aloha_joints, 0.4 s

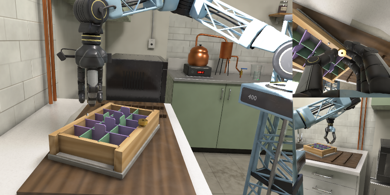R joints 64 63 74 94 117 -74 -61, 729 -243 129, 1 0 -100, -11 -99 0, 22, tips 0 -21 176, 30 15 177, 0 24 179, -30 16 176. Torso joints 562. Camera 865 461 331, -42 -87 -26, -90 42 6
[1.108, 1.091, 1.298, 1.640, 2.049, -1.288, -1.061, 0.15, 0.000, -0.021, 0.176, 0.030, 0.015, 0.177, 0.000, 0.024, 0.179, -0.030, 0.016, 0.176, 0.562]

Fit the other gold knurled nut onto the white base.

[1.057, 1.141, 1.351, 1.629, 2.002, -1.337, -1.462, 0.05, 0.000, -0.016, 0.174, 0.030, 0.015, 0.177, 0.000, 0.013, 0.175, -0.030, 0.015, 0.176, 0.562]
